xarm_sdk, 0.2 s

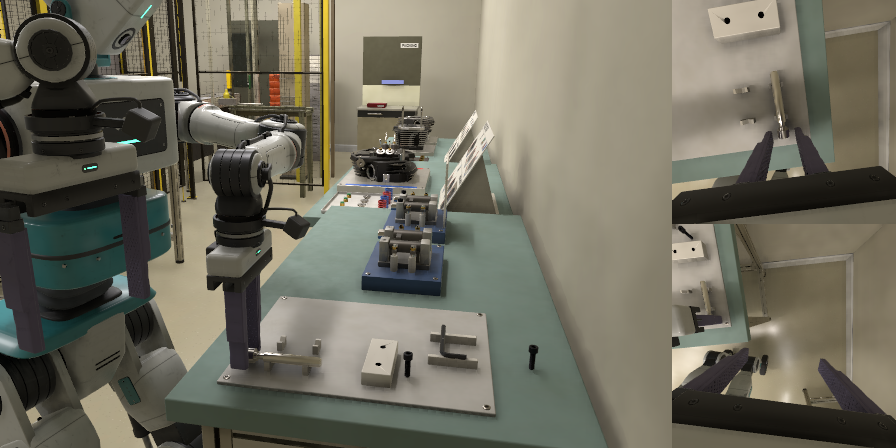R 421 -341 1028, 0 0 -100, 0 -100 0, 128. L 453 -114 877, 0 0 -100, 24 -97 0, 40. Base. Camera 889 -729 1282, -41 87 -28, 90 43 0
right.set_servo_cartesian([420.5, -340.6, 1028.5, -180.0, 0.0, 0.0])
right.set_gripper_position(850)
left.set_servo_cartesian([452.8, -114.1, 877.4, -179.9, 0.0, 13.8])
left.set_gripper_position(267)
base.move(0.0, 0.0, 0.0)

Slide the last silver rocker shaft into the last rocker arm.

right.set_servo_cartesian([420.3, -340.6, 1028.7, -180.0, 0.0, 0.0])
left.set_servo_cartesian([452.8, -114.2, 873.4, -179.9, 0.0, 13.8])
